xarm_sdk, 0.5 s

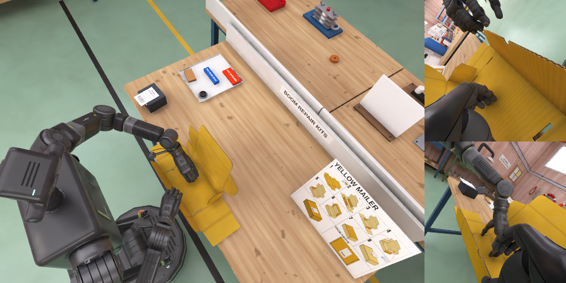R 268 -38 911, 26 30 -92, 59 70 40, 52, tips 14 13 124, 21 80 125, 4 80 125, -12 81 122, -28 83 109. L 401 74 817, 16 -3 -99, 5 100 -2, 82, tips 15 4 124, 21 -93 125, 4 -93 125, -12 -94 122, -28 -95 107. Base. Camera 243 -389 2060, 26 39 -89, 85 -53 1
right.set_servo_cartesian([267.5, -37.7, 910.5, 156.4, 0.2, 139.7])
right.set_gripper_position(457)
right.move_thumb(14.4, 13.4, 123.9)
right.move_index(20.8, 79.9, 125.3)
right.move_middle(4.1, 80.1, 124.9)
right.move_ring(-12.0, 80.7, 121.8)
right.move_little(-27.8, 83.1, 109.2)
left.set_servo_cartesian([401.4, 74.1, 816.7, -178.8, 9.5, 177.2])
left.set_gripper_position(728)
left.move_thumb(15.1, 4.0, 123.9)
left.move_index(20.8, -93.0, 125.2)
left.move_middle(4.1, -93.2, 125.0)
left.move_ring(-12.4, -93.8, 121.7)
left.move_little(-27.8, -94.8, 107.1)
base.move(0.0, 0.0, 0.0)

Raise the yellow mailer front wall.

right.set_servo_cartesian([301.5, -35.2, 880.1, 157.9, 0.2, 138.0])
right.set_gripper_position(459)
right.move_thumb(14.5, 13.1, 123.9)
right.move_index(20.7, 80.1, 125.3)
right.move_middle(4.1, 79.8, 125.0)
right.move_ring(-12.1, 80.5, 121.8)
right.move_little(-27.8, 82.9, 109.3)
left.set_servo_cartesian([395.7, 73.7, 797.6, -179.0, 8.8, 176.8])
left.set_gripper_position(593)
left.move_thumb(20.1, -15.3, 125.1)
left.move_index(24.7, -95.0, 125.2)
left.move_middle(3.7, -93.0, 125.2)
left.move_ring(-12.4, -93.7, 121.7)
left.move_little(-27.8, -94.4, 107.4)
base.move(0.0, -0.1, 0.0)
